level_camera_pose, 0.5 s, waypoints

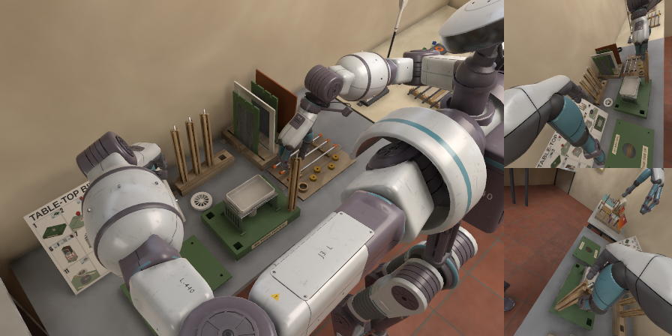R 125 979 890, 1 100 0, -78 1 -62, 25, tips 22 26 153, 22 90 155, 9 54 87. L -240 814 654, 0 100 0, -6 0 -100, 119, tips 22 14 152, 30 -130 154, 6 -130 154. Base. Camera 1241, 0 75 66, 100 0 0
R531745472501600500422501438025t500500500i500500500m500500500 L440703413500600500494500400119t500500500i500500500m500500500 B500500500

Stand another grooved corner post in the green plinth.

R531740472501600500422501438027t499499500i500501500m500500505
